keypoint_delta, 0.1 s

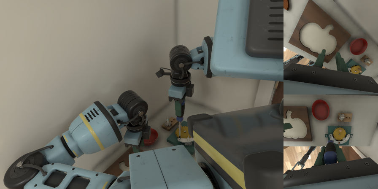R 97 502 624, 1 100 1, 45 -2 89, 29. L -63 578 517, 0 100 9, 29 -9 95, 33. Base. Camera 695, -5 56 83, 100 9 0

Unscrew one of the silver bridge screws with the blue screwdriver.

R503502501520499522474501475 L500500500 B500500500
